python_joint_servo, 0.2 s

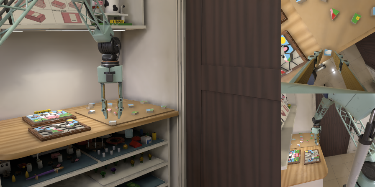R joints -22 42 97 0 41 152, 780 300 63, 0 0 -100, 76 -65 0, 50. Torso joints 7. Base. Camera -5 -884 425, 62 76 -18, 77 -64 -3
arm.servo_j([-0.381, 0.732, 1.700, -0.002, 0.711, 2.656])
arm.gripper.move(0.050)
torso.move(0.007)
base.move(0.000, 0.000, 0.000)

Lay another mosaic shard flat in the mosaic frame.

arm.servo_j([-0.383, 0.740, 1.700, -0.003, 0.703, 2.659])
